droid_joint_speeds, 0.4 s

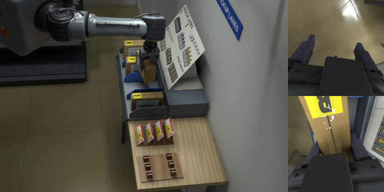R joints 91 52 -119 94 -60 0 74, 482 -343 209, 2 3 -100, 84 -54 0, 62. L joints 21 0 18 79 -35 -101 18, 536 315 154, 0 0 -100, 0 -100 0, 94. Torso joints 641. Base. Camera -671 -1137 1397, 58 40 -71, 62 -78 7

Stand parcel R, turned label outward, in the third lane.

[0.11, -0.12, -0.19, -0.08, 0.07, 0.14, -0.99, 0.45, 0.00, 0.00, 0.00, 0.00, 0.00, 0.00, 0.00, 0.00, 0.000, 0.000, 0.000, 0.000]
